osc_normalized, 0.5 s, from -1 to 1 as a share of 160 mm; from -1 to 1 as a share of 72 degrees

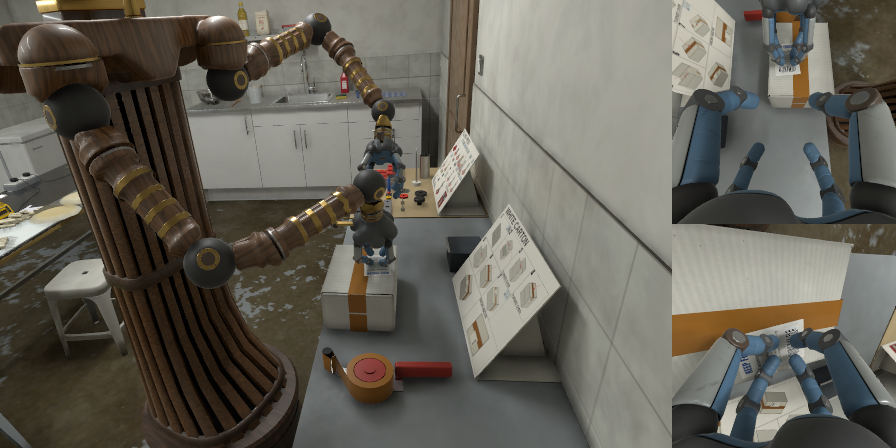R 592 195 908, -13 35 -93, 43 86 26, 27, tips 0 -22 178, 25 0 179, 0 24 179, -24 2 178. L 521 406 1029, 23 -60 -77, -47 -76 45, 99, tips 0 60 179, 59 0 178, 0 -59 179, -59 0 179. Base. Camera 1067 -781 1544, -47 77 -43, 87 49 -7

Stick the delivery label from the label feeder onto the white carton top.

[-0.049, 0.113, 0.121, 0.000, 0.000, 0.000, 0.70, 0.000, -0.006, 0.005, 0.000, 0.000, 0.000, 0.000, 0.000, 0.000, -0.004, -0.006, 0.000, 0.000, 0.003, 0.000, 0.000, 0.000, 0.000, -0.02, 0.000, 0.000, 0.000, 0.000, 0.000, 0.000, 0.000, 0.000, 0.000, 0.000, 0.000, 0.000, 0.000, 0.000, 0.000]
